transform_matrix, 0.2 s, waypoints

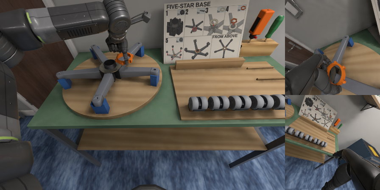R 328 -361 254, 0 0 -100, 100 0 0, 96, tips 15 -12 123, 21 106 124, 4 106 125, -13 107 122, -28 104 102. L 592 316 131, 0 0 -100, -71 -70 0, 48, tips 15 -3 124, 15 -87 122, 6 -45 63, -10 -43 56, -22 -42 51. Base. Head 22 39. Camera 161 31 430, 60 29 -75, 36 -93 -7
right matrix: 0.001 1.000 0.005 0.328 1.000 -0.001 0.001 -0.361 0.001 0.005 -1.000 0.254; gripper: 0.096; thumb: 0.015 -0.012 0.123; index: 0.021 0.106 0.124; middle: 0.004 0.106 0.125; ring: -0.013 0.107 0.122; little: -0.028 0.104 0.102
left matrix: 0.704 -0.710 0.001 0.592 -0.710 -0.704 -0.004 0.316 0.004 0.002 -1.000 0.131; gripper: 0.048; thumb: 0.015 -0.003 0.124; index: 0.015 -0.087 0.122; middle: 0.006 -0.045 0.063; ring: -0.010 -0.043 0.056; little: -0.022 -0.042 0.051
base: 0.000 0.000 0.000
head: 0.380 0.676

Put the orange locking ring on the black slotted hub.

right matrix: 0.000 1.000 -0.002 0.328 1.000 0.000 0.001 -0.361 0.001 -0.002 -1.000 0.254
left matrix: 0.762 -0.647 -0.002 0.575 -0.647 -0.762 0.002 0.391 -0.003 0.000 -1.000 0.130; gripper: 0.034; thumb: 0.016 -0.026 0.123; index: 0.017 -0.066 0.118; little: -0.021 -0.041 0.051
base: 0.000 0.000 0.001
head: 0.371 0.672
